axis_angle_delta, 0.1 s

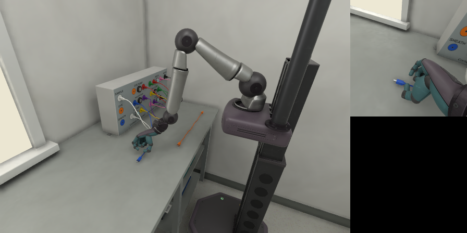R 505 256 876, -2 44 -90, 100 3 0, 13, tips 18 27 107, 17 67 108, 7 43 74, -10 40 66, -21 39 59. Base. Camera 74 862 1455, 34 -82 -45, -92 -40 4

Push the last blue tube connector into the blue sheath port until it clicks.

position: -0.2 1.2 -2.5; rotation: -0.13 -0.02 0.99 2.8; gripper: 1.3; thumb: 0.0 -0.1 0.0; index: 0.0 0.0 0.0; middle: 0.0 0.0 0.0; ring: 0.0 0.0 0.0; little: 0.0 0.0 0.0
base: 0.0 0.0 0.0
